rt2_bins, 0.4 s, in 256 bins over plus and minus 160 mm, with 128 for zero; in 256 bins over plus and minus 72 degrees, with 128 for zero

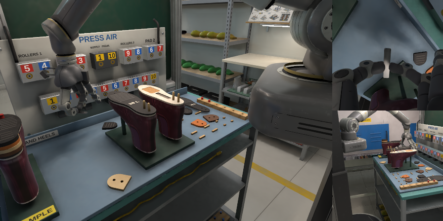R 747 109 154, 1 0 -100, 36 -93 0, 7, tips 0 -17 158, 30 108 170, 0 13 159, -30 108 170. Base. Camera 108 547 479, 47 -78 -42, -86 -51 -2

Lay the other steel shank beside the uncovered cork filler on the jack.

0 98 86 179 128 128 125 255 128 128 128 128 128 128 128 128 128 128 128 128 128 128 128
